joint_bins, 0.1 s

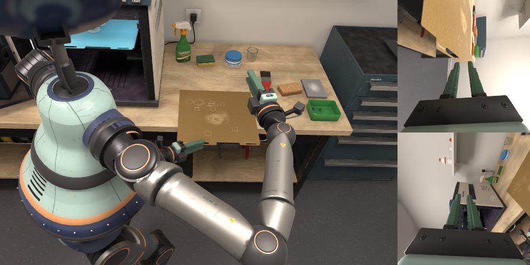R joints 106 87 -105 118 1 25 1, 467 -204 957, 55 83 0, 0 1 -100, 14. L joints 23 8 -86 80 -58 -65 10, 448 -53 539, 96 -19 -22, 21 -5 98, 20. Torso joints 367. Camera -155 -569 1488, 50 44 -74, 70 -71 5

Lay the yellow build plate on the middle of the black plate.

128 128 128 128 128 128 128 46 124 125 124 117 112 120 141 112 128
